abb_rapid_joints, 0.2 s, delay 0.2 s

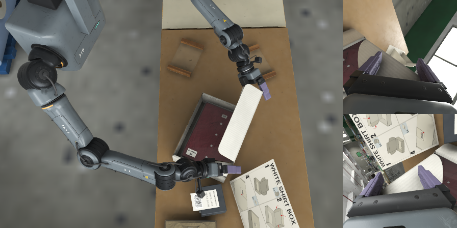R joints 39 26 -21 66 -44 -23 -43, 748 -243 263, 72 39 -58, -58 -12 -81, 94. L joints 72 28 -90 60 -20 -2 -1, 769 110 261, 66 -48 -58, 56 -20 80, 94. Torso joints 544. Base. Camera 717 -582 1603, -19 33 -92, 93 37 -5
T_ROB_R: MoveAbsJ [39.5,26.5,-20.5,65.8,-44.0,-23.4,-42.9], vmax, fine, tool0;
T_ROB_R: g_MoveTo 94.0;
T_ROB_L: MoveAbsJ [71.6,27.6,-90.1,60.1,-19.9,-1.7,-1.0], vmax, fine, tool0;
T_ROB_L: g_MoveTo 94.0;
Set_torso [544.4];
Set_base [0.0,0.0,0.0];

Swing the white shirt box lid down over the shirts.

T_ROB_R: MoveAbsJ [27.8,29.4,-19.7,77.4,-35.2,-17.0,-48.4], vmax, fine, tool0;
T_ROB_R: g_MoveTo 73.0;
T_ROB_L: MoveAbsJ [65.6,34.5,-91.2,72.4,-6.0,-5.6,-8.6], vmax, fine, tool0;
T_ROB_L: g_MoveTo 73.0;
Set_base [0.1,0.0,0.0];
